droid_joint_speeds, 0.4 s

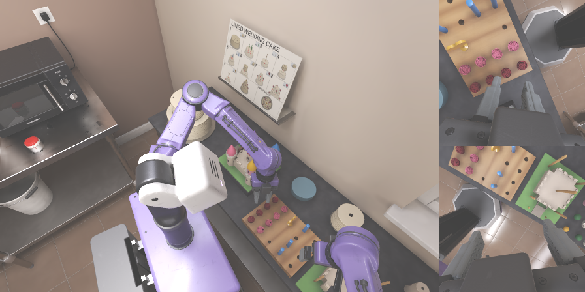R joints 94 64 116 129 -23 -131 64, 372 -198 351, 8 11 -99, 78 -62 0, 94. L joints 121 42 56 122 -44 -70 -30, 385 86 192, -12 -23 -97, -91 42 1, 34. Torso joints 765. Base. Camera 61 -216 1073, 27 55 -79, 89 -45 -2

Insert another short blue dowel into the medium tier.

[0.00, 0.00, 0.00, 0.00, 0.00, 0.00, 0.00, 0.00, -0.54, -0.86, 0.28, -0.89, 0.15, -0.04, -0.38, 0.63, -0.001, 0.000, 0.000, 0.000]
